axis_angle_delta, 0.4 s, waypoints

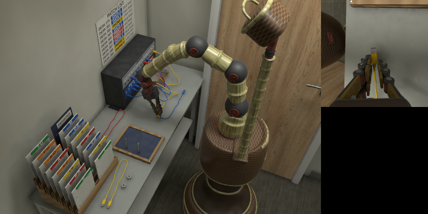R 487 -81 858, -34 9 -94, 94 -4 -34, 13. Camera 165 1292 2308, 15 -69 -71, -98 -22 0

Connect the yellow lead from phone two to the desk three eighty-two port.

position: -5.6 -0.3 7.8; rotation: -0.08 -0.39 -0.92 25.0; gripper: 0.0
